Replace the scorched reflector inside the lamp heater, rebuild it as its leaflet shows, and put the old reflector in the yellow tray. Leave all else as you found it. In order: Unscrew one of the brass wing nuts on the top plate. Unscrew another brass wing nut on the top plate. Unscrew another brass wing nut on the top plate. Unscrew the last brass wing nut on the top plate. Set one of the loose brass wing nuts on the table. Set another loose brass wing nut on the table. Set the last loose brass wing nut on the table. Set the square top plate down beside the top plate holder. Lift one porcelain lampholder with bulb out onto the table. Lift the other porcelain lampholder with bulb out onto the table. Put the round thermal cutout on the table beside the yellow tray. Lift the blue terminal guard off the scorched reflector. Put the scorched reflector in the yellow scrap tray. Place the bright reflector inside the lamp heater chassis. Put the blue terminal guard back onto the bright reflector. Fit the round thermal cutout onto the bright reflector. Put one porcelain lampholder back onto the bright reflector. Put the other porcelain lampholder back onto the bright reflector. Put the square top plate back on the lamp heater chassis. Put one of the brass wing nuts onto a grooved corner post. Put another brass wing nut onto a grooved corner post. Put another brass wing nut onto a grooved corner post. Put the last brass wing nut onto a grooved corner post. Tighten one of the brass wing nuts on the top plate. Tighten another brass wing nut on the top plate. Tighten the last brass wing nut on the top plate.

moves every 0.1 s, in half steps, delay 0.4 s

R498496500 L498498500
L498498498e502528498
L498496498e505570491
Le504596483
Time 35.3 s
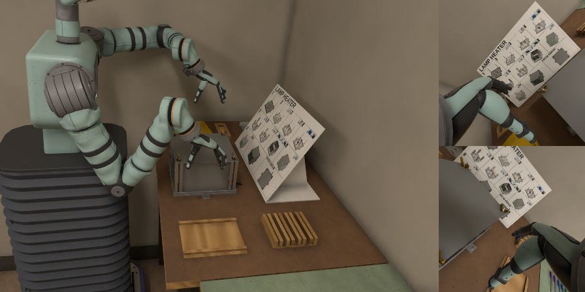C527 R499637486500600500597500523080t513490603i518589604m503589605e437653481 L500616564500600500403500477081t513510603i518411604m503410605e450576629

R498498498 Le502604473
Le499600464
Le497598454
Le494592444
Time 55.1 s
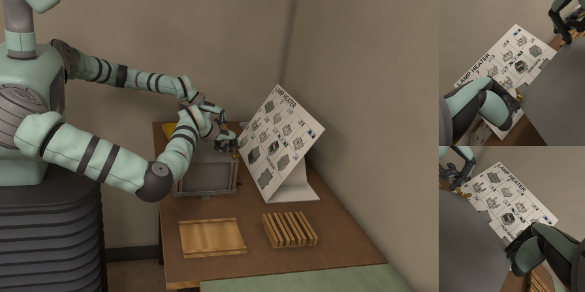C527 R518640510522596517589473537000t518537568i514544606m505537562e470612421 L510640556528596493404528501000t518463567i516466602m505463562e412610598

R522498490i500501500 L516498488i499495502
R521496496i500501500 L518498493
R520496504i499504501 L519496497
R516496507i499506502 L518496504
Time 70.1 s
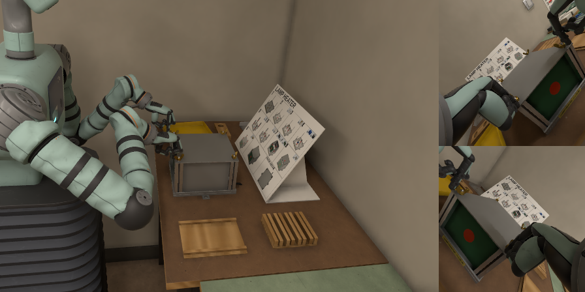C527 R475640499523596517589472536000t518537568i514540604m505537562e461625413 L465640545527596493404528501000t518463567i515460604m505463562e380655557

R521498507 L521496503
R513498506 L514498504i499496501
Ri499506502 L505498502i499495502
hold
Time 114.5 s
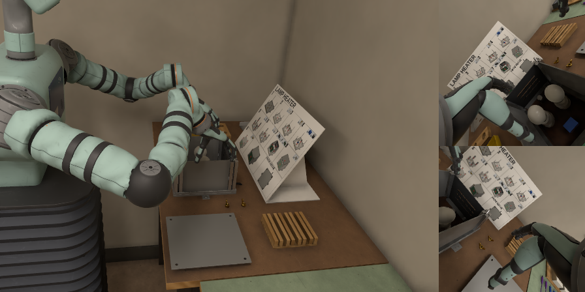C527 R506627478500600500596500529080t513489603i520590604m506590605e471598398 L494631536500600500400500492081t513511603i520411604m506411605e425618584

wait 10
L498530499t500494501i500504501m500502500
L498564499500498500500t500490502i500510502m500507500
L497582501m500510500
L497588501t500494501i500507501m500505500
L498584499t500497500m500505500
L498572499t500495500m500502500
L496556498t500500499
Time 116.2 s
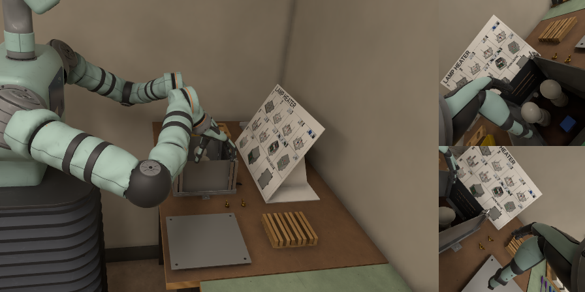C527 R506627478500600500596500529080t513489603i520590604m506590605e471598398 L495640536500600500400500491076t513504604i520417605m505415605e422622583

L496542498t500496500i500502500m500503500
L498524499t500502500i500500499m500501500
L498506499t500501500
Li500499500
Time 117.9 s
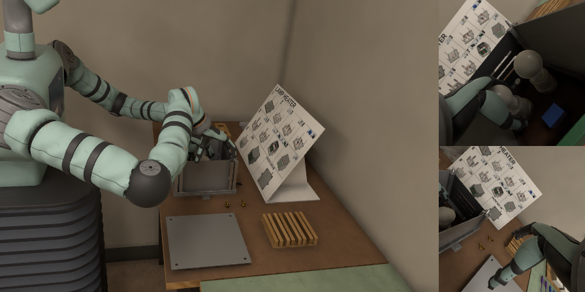C527 R506627478500600500596500529080t513489603i520590604m506590605e471598398 L494663536500600500400500491045t513490604i520433605m505432605e414632580

Lt500496500i500502500m500505500
Lt500496500i500499500m500499500
Lt500499500i500501500m500501500
Lt500492498i499505499m500505498
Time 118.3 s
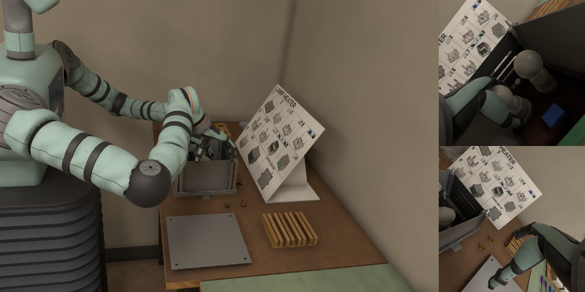C527 R506627478500600500596500529080t513489603i520590604m506590605e471598398 L495663536500600500400500491035t513486604i520439605m505438605e414632580

Lt501485496i499510498m500510497
Lt502479494i499513497m500512496
hold
L498494499m500512496
Li498512497
L496492498
L496492498
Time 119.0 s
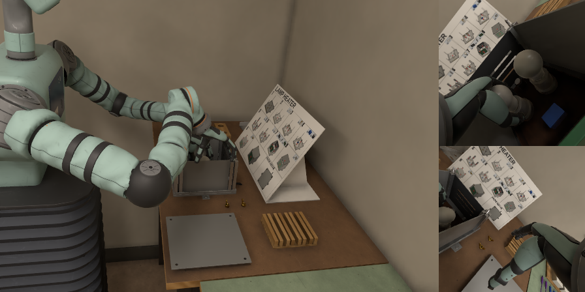C527 R506627478500600500596500529080t513489603i520590604m506590605e471598398 L495663536500600500400500491029t512482604i520440605m505440605e414632580

L498490499
L497486501
L496480500
L496470498
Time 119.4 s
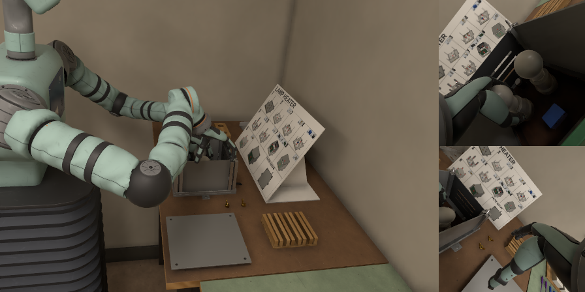C527 R506627478500600500596500529080t513489603i520590604m506590605e471598398 L495663536500600500400500491029t513482604i520441605m506440605e414632580

L498444499
L498416499
L498402499
L500398500
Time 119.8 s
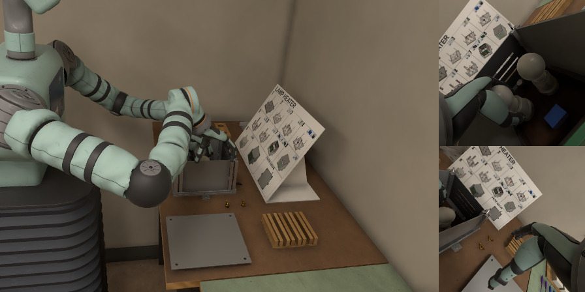C527 R506627478500600500596500529080t513489603i520590604m506590605e471598398 L495661536500600500400500491029t513482604i520441605m506440605e414631581

L500404500
L498416499
L498446499
L498476499
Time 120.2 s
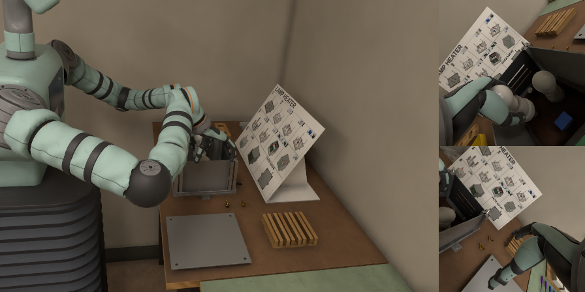C527 R506627478500600500596500529080t513489603i520590604m506590605e471598398 L494645536500600500400500491028t513482604i520441605m506441605e419626582

hold
hold
hold
R491502535t500509501i500494501m500494500 L492496538500510500500
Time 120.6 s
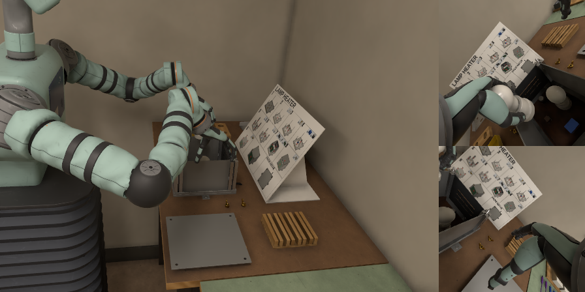C527 R506627478500600500596500529080t513489603i520590604m506590605e471598398 L495629536500600500400500491028t513482604i520441605m506441605e426617583

R484506572i500489501m500489500 L487496579500520500500e448506543
R480506594t500508501i500494501m500489500 L485498603500526500500e436506546
R478508600t500505500i500495500m500495500 L485500609500528500500t502479494m499510497e435502544
R478508600i500499500m499500500 L484508606500526500500e438504536
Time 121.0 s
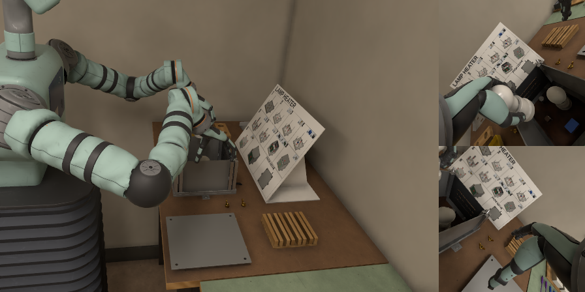C527 R506627479500600500596500529080t513490603i520589604m506590605e471598398 L494628537500600500400500492028t513482604i520441605m506441605e426617583

R479508593t500507501i500496500m500499500 L486522592500524500500
R483508584t500501500i500501500m500499500 L492556553501514498500
R484506572t500504500i500499500m500497500 L498590514
R490502544t500498500m500499500 L499604497502500501500
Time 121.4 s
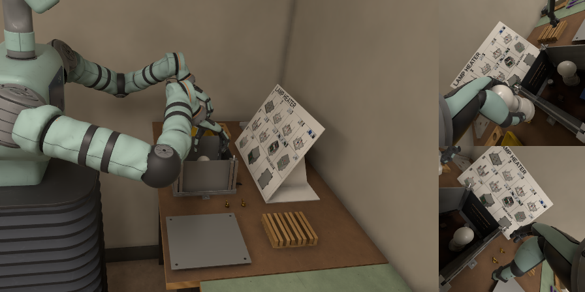C527 R501630502500600500596500529066t513500604i520579606m505579605e475598421 L491629562500600499401500514028t513482604i520441605m505441605e409618595

R495498515t500498500 L498604495e477556464
L496590494
L497570492
L498548495
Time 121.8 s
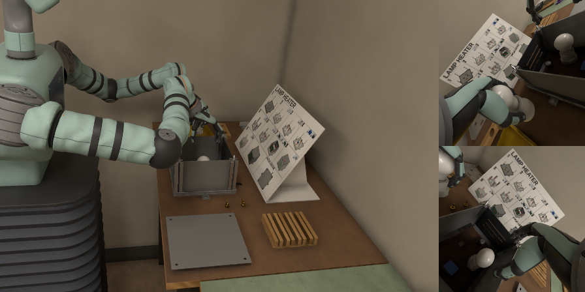C527 R498632517500600500596500529062t513503605i520579606m505578605e473598435 L490644570500600499402500521028t513482604i520441605m505441605e402624595

L497530497
L499512497
hold
hold
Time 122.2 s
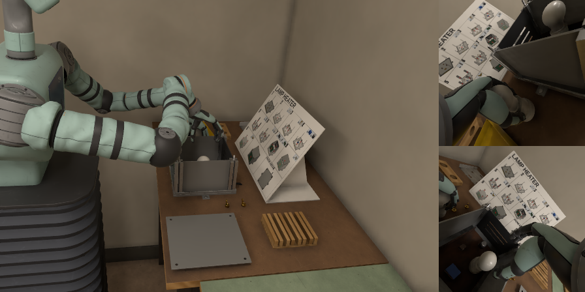C527 R498632518500600500596500529064t513501605i520578605m505578605e473598437 L490663569500600500402500521028t513482604i520441605m505441605e398633588

hold
hold
hold
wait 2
R500510496t500499500i500501500m500501500 Lt501489498i499506499m500505499
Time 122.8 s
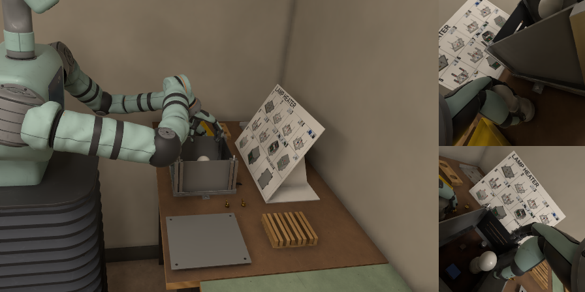C527 R498632518500600500596500529064t513501605i520578605m505578605e473598437 L490666569500600500402500521028t513482604i520441605m505441605e397635587

R500524496 L499496497t501500500i500501500m500501500
R499528497 L499494497t500501500i500499500m500499500
R497528497 Lt500501500i500498500m500498500
R497530497 L499494497t500501500i500498500m500498500
R499532497 L497488497t500502500i500497500m500497500
R497534497 L496470498t500508500i500492500m500492500
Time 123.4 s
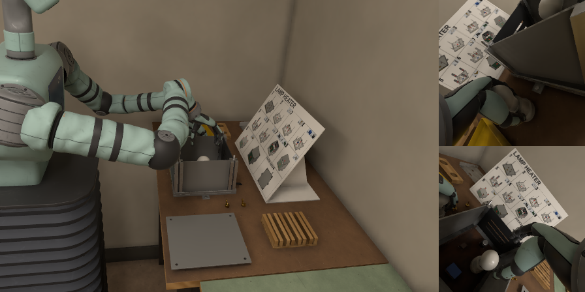C527 R498636518500600500596500529065t512501605i520579606m505578605e473600436 L490666569500600500402500521030t514484604i520441605m505441605e397635587

R497536497 L498450499t499512500i500487500m500487500
R498536499500502500500 L499426497t499514500i500485500m500485500
R499534497 L499404497
R497530497 L499392497t500505500e530454526
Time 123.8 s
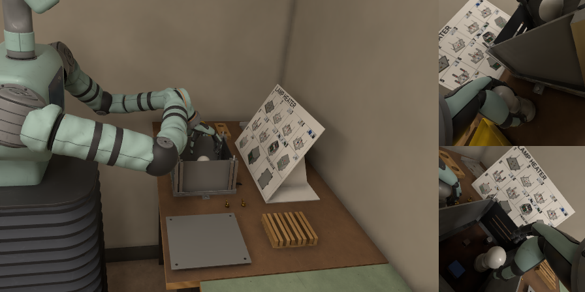C527 R498643518500600500596500529065t512500605i520579606m505578605e471604436 L490664569500600500402500521035t513486604i520438605m505438606e397635587

R497526497 L498390499500502500500e531452524
R499524497 L497408501500512500500m501499500e525454522
R499524497 L494430504503522499500t500497500i500502500m501502500e519460517
R496522498 L494456508503530497500t500492500i500508500m500508500
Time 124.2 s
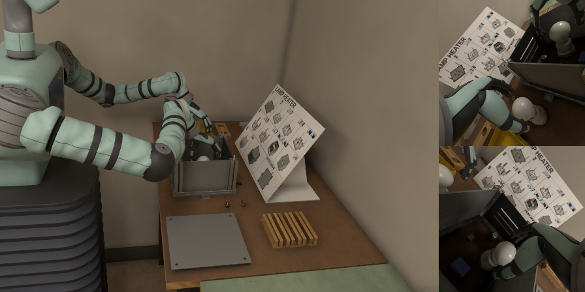C527 R498652518500600500596500528065t512500605i520579606m505578605e470608436 L490647569500600500402500520064t512499605i520422606m505423606e400628592

R496518498 L494478508503536497500t500489500i500511500m500512500
R499516497 L492490508503538497500t500489500i500511500m500512500
R499512497 L492492508503536497500t500499500i499500500m500501500
R499510497 L492494509503536497500t500492500i499504500m500504499
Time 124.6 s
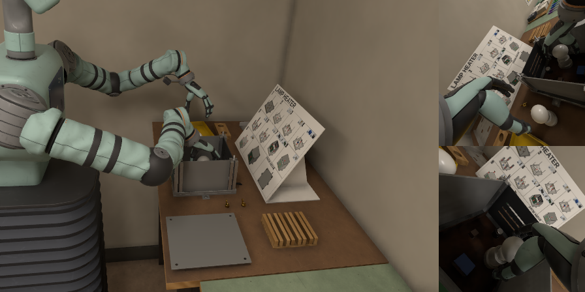C527 R498658518500600500596500528065t512500605i520579606m505578605e468611436 L490629570501600502405501532064t513499605i520423606m506422606e405618597

R499508497 L492494509503538497500t500498500i500504500e511498496
R497504497 L492494509505538498500t500497500i500505500m500504500e513498495
L492494508505536498500t500496500m500503500
R499498497 L494494508503534497500t501487498i500506499m500507499
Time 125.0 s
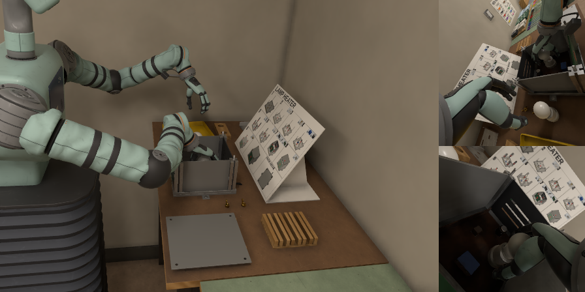C527 R498662518500600500596500528065t512500605i520579606m505578605e467613436 L488627573504600503418501557045t513490605i520432606m505432606e405616598

L495496507503530499500t500497500i500502500m500502500
L495496502503518499500t500502500i500499500m500498500
L496496498
hold
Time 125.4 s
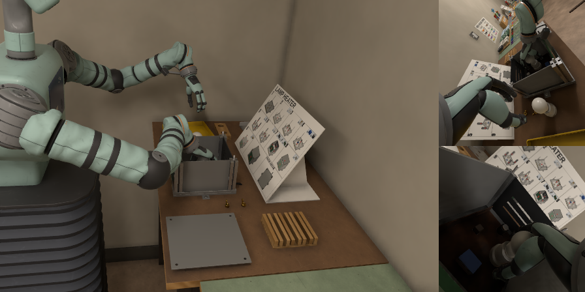C527 R498663518500600500596500528065t512500605i520579606m505578605e467614436 L487627575507600505438501578036t513485605i520436606m505437605e407615598

Rt500501500i500498500m500497500
Rt500504500i500496500m500495500
Ri500496500
Ri500496500m500495500
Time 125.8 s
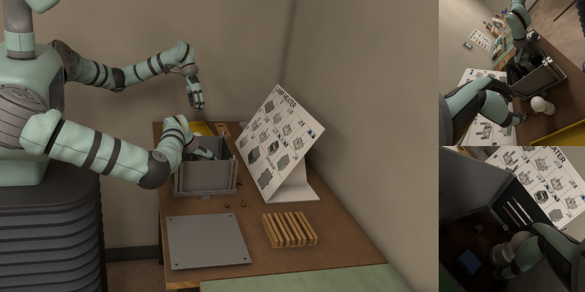C527 R498663518500600500596500528065t512500605i520579606m505578605e467614436 L487627576509599505447500585035t513484605i520436606m505436605e408614598

Rt500504500i500496500m500495500
Ri500496500m500495500
Rt500503500i500496500m500495500
Rt500503500i500496500m500495500
Rt500503500i500495500m500495500
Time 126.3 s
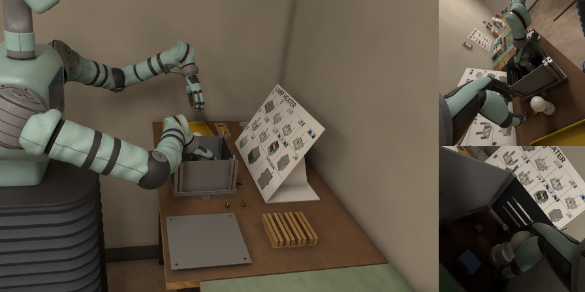C527 R498663518500600500596500528058t513504605i520575605m505573605e467614436 L487627576509599505447500585036t513484605i520436606m505436605e408614598

Rt500504500i500495500m500495500
Rt500504500i500495500m500495500
Rt500504500i500495500m500495500
Rt500504500i500495500m500495500
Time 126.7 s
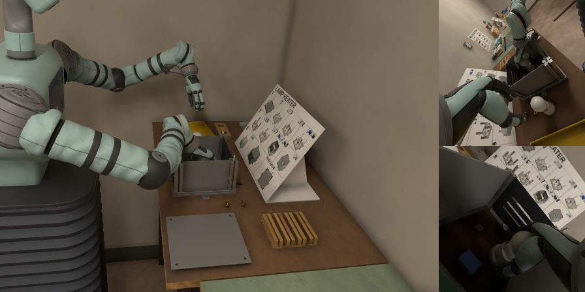C527 R498663518500600500596500528048t513508605i520569605m505567605e467614436 L487627576509599505447500585036t513485605i520436606m505436605e408614598

Rt500504500i500494500m500497500
Rt500505500i500495500m500501500
Rt500505500i500494500m500501500
Rt500505500i500500499
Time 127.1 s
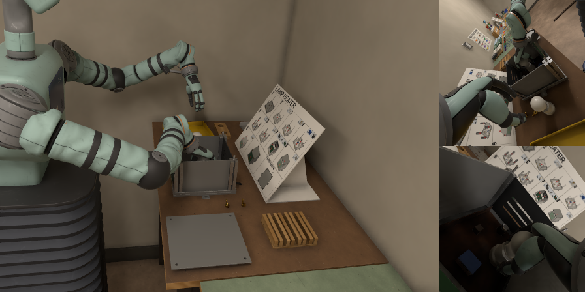C527 R498663518500600500596500528039t513511605i520564606m505562605e467614436 L487627576509600505447500585036t513485605i520436606m505436605e408614598

Rt500505499i500496499m500496499
Rt501513497i499492498m500492498
Rt502520494i499487497m500489496
Rt502515497i499490498m500492498
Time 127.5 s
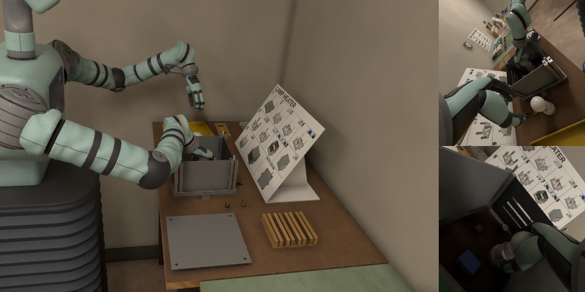C527 R498663518500600500596500528032t512516605i520559606m505561606e467614436 L487627576509600505447500585036t513485605i520436606m505436605e408614598

Rt502514497m500493498
R497494497
R497492497
R498492499
R498490499t502515496
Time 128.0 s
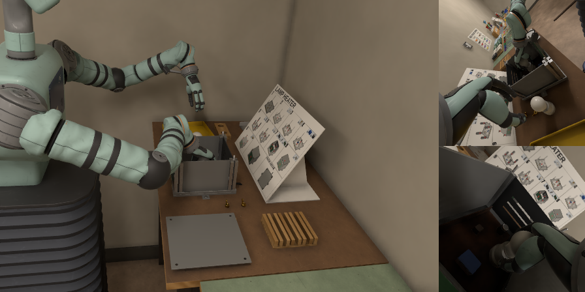C527 R498663518500600500596500528028t512518604i521559605m505559605e467614436 L487627576509600505447500585036t513485605i520436606m505436605e408614598

R497486497t502514497
R497480497
R497470497
R496444498
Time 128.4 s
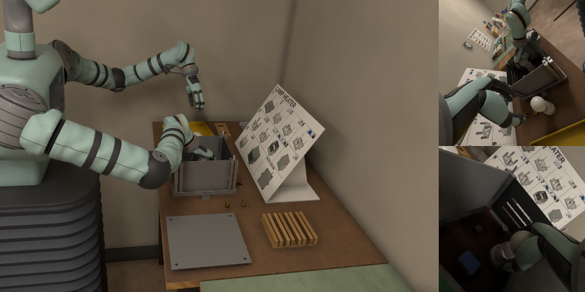C527 R498663518500600500596500528028t513518604i521559605m505559605e467614436 L487627576509600505447500585036t513485605i520436606m505436605e408614598

R498418499t501515496
R499402497t501518495i498489497m500492497e520452504
R499396497t502520495i498488497m500491497
R499402497t502521494
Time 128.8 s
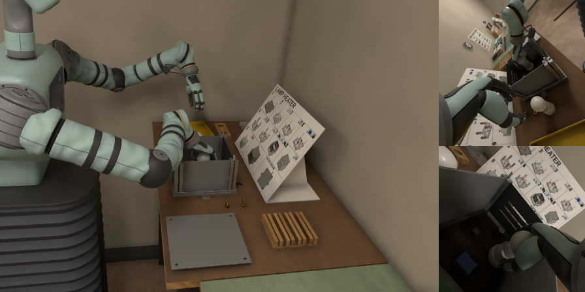C527 R498658518500600500596500528028t513518604i521559606m505559605e468612436 L487627576509600505447500585036t513485605i520436606m505436605e408614598

R499418497
R498448499
R498476499
hold
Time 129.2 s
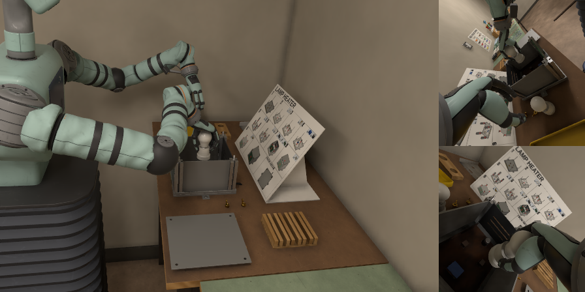C527 R498637518500600500596500528028t513518604i520559605m506558605e472603436 L487627576509600505447500585036t513485605i520436606m505436605e408614598

R497496497
hold
hold
hold
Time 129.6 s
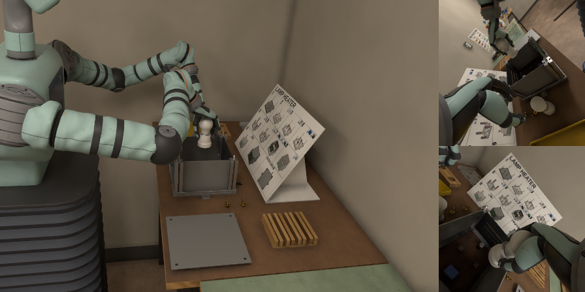C527 R498628518500600500596500528028t513518604i520559606m506558605e473597437 L487627576509600505447500585036t513485605i520436606m505436605e408614598

hold
hold
L497496497
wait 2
R507496459500490500500 L514502463
R518496420500478500500 L530506428
R524496395500474500500 L538508409e548516460
R525498389500472500500 L538510408e551518455
R523508394500472500500 L538510409e550516452
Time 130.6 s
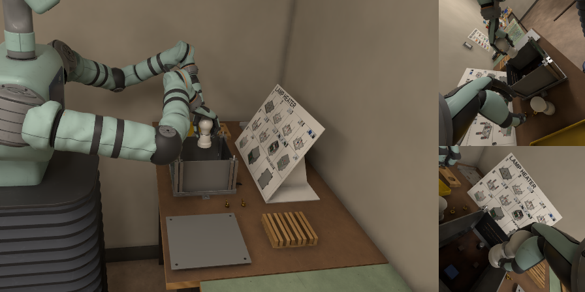C527 R498628517500600500596500529028t513518604i520559606m506558605e473597437 L487627576509600505447500585036t513485605i520436606m505436605e408614598

R520524406499476502500 L537510411e550512450
R512558444499486502500 L537508411e550508446
R504590480 L536510413e549508443
R500604496 L534510419e542506444
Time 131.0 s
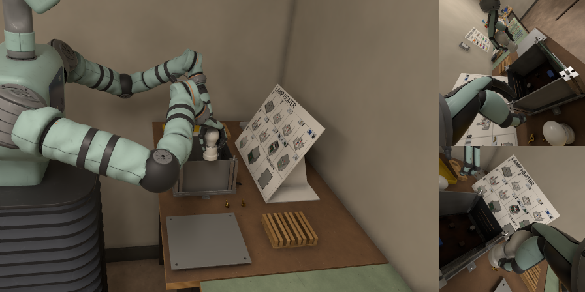C527 R504629495501600500588499548028t513518604i520559606m506558605e474600415 L496630556508600505447500585036t513485605i520436606m505436605e417617591

R498604499 L529508430e535502450
R496590500 L517502455
R496570500501500498500 L506500481
R496548500
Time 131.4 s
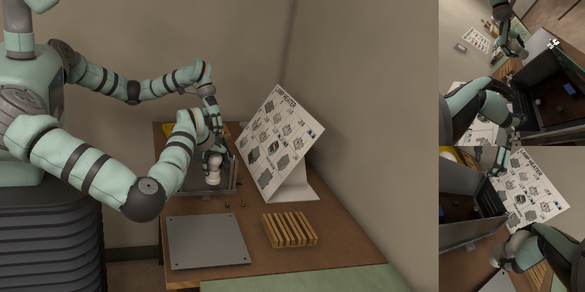C527 R506644485500600500583500555028t513518604i520559606m506558605e468609401 L505633537508600505447500585036t513485605i520436606m505436605e428619580

R496530500
R497512501
hold
hold
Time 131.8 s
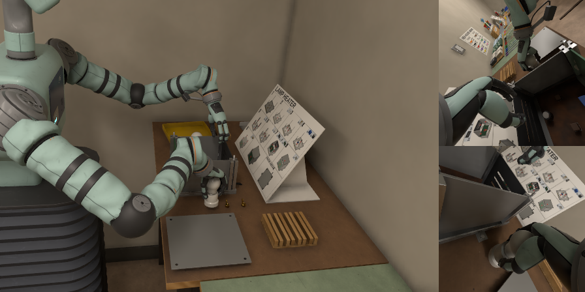C527 R506663485500600500583500555028t513518604i520559606m506558605e463619401 L509634529508600505447500585036t513485605i520436606m505436605e433619573

hold
hold
hold
R497498501 L497496501
hold
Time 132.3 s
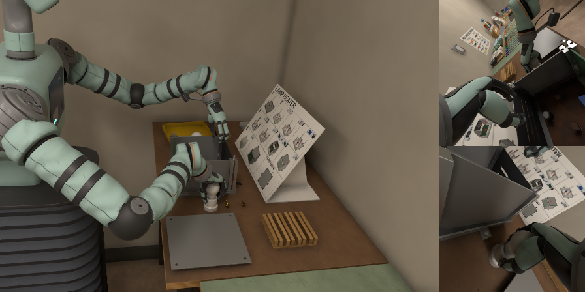C527 R506666485500600500583500555028t513518604i520559606m506558605e462621402 L509634529509600505447500585036t513485605i520436606m505436605e433619573

hold
Rt502515497i499490498m500493498 L497516501
R497496501t500505499i499497499m500498499 L497536501
R497494501t500499500i500501500m500501500 L498542499
Rt500499500i500502500 L496544498
R498494499t500499500i500502500m500502500 L496548500
R498490499t500498500i500502500m500502500 L497550501
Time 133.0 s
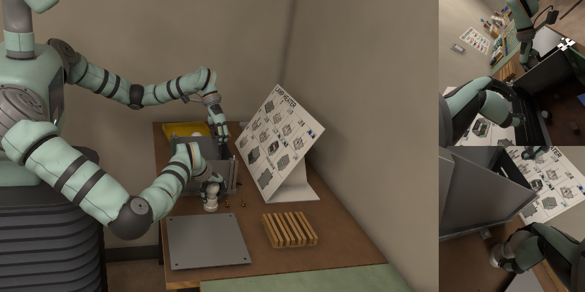C527 R506666485500600500583500555028t513518604i521559606m506558605e462622402 L508637529508600505447500585036t513485605i520436606m505436605e432620572

R498474499t500495500i500506500m500506500 L498550499
R498454499t500490500i500511500m500511500 L498550499
R498428499t500486500i500515500m500515500 L498546499
R500408500i500512500m500513500 L496544498
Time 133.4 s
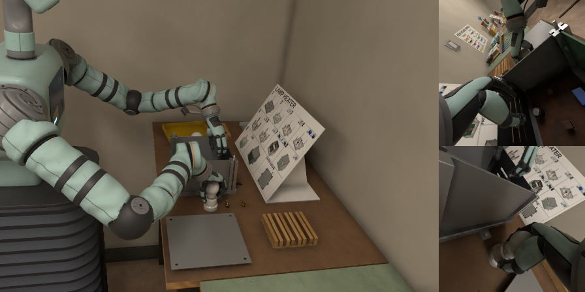C527 R506665486500600500583500555033t513515604i520561606m506561605e462621402 L508650529508600505447500585036t513485605i520436605m505436605e428626570

R498400499 L497534501e496516485
R496396498t500505500i499498500m500495500 L497522501
R492404494498508505500t500512500i499491500m500488500 L498516499
R484418486495516511500t500512500i500490500 L498514499
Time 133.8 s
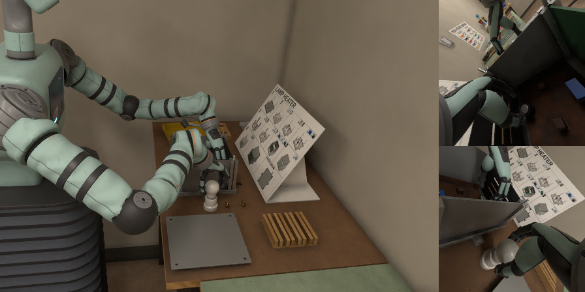C527 R506651486500600500583500555060t513503605i521576606m506575606e465615401 L508661529508600505447500585036t513485605i520436605m505436605e426631568

R478446481494524515500t500511500i500491500m500488500 L498514499
R475472478492528518500t500509500i500490500m500494500 L496512498
R474488475491530520500t500503500i500495500m500495500 L496508500
R475494474492530518500t500503500i500494500 L497504501
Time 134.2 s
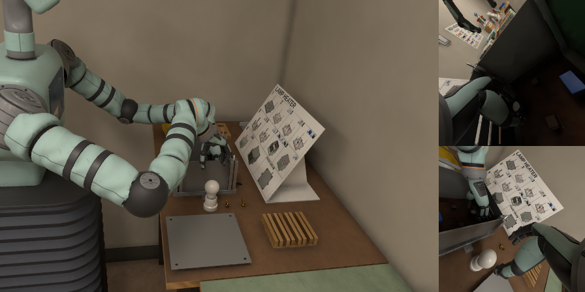C527 R505633484498600499586502552050t513508605i520572606m506569606e470606401 L508665529508600505447500585036t513485605i520436606m505436605e425632566

R476494476493528516500i500497499m500497499 L500502500
R478494480494524515500t500509498i500493498m500494498
R488496488496514509500t500502499i500498499m500498499
Rt499500500i500501500m500501500
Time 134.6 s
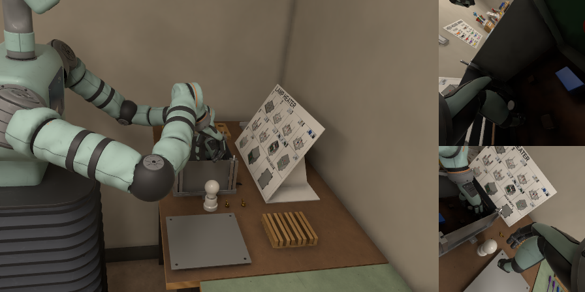C527 R500627479484599496593516532032t513517605i520562606m506561606e473596401 L508668530508600505447500585036t513485605i520436605m505436605e424634566

R498496499499500502500t500497501m500503501
Lt500497500i500503500m500502500
Lt500495500i500505500m500505500
Lt500495500i500505500
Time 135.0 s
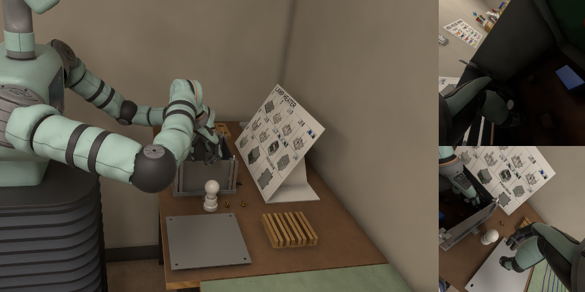C527 R496627476475597495595525518023t513522604i520557604m506557604e473590400 L508669530508600505447500585036t513485605i520436606m505436605e424634566

Lt500495500i500506500m500505500
Lt500496500i500506500m500504500
Lt500496500i500506500m500505500
Lt500496500i500506500m500504500
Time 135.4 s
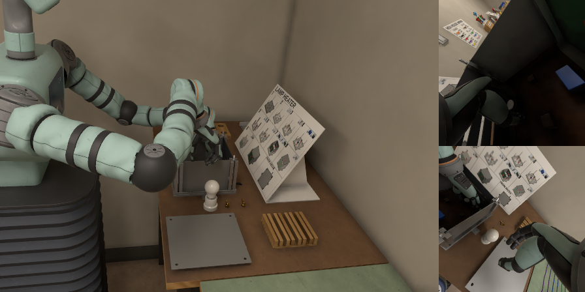C527 R496627476475597495595526518028t513519605i520560605m506559605e474590400 L509669529508600505447500585030t513482605i520440606m505439605e424634566

Lt500496500i500501500m500505500
Lt500496499i500503499m500501499
Lt501488497i499507498m500505498
Lt501485495i499509497m500506497
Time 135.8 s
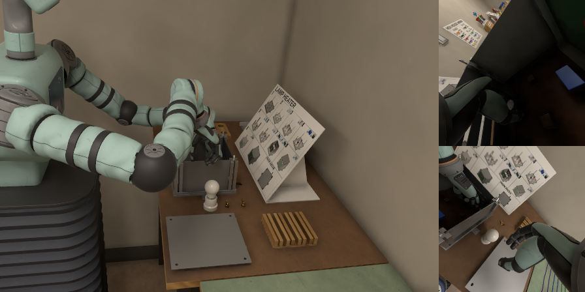C527 R496627476475597495595526518028t513519605i520560605m506559605e474590400 L508669529508600505447500585020t513477605i520445606m505444605e424634566

hold
Lt501485495i499509497m499508497
L498494499
L496490498
L496488498
L498486499t502483494i498509497m500508497
L498482499t502481493i497510496m500510496
L496482500t502483494i498509497m500508497
L497478501t501486496i498508498
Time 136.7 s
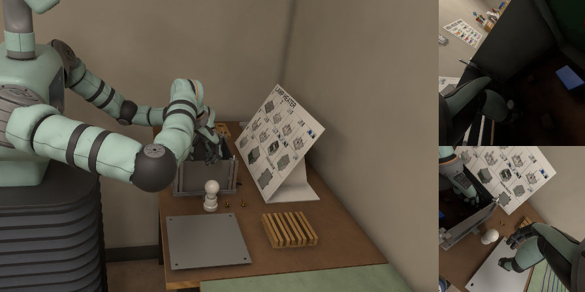C527 R496627476475597495595526518028t513519605i520560605m506559605e474590400 L508669529508600505447500585016t513475604i521448605m505446605e424634566

L500468500
L498442499
L498416499t501485495m500507497
L498402499t501484494m500507497
